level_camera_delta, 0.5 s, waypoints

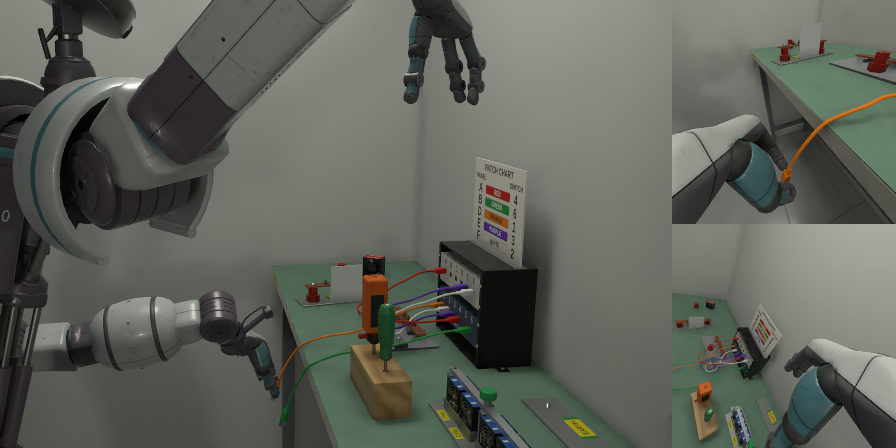R 162 14 1142, 0 100 0, 69 0 73, 119, tips 21 -14 152, 30 130 154, 6 130 155. L -132 685 1539, 44 90 -5, 8 -10 -99, 11, tips 21 -36 153, 23 -80 155, 9 -54 93. Base. Camera 1470, 0 19 98, 100 -2 0

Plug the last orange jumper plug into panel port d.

L500500499500500500490t500492500i501507500m500500500 B500500500
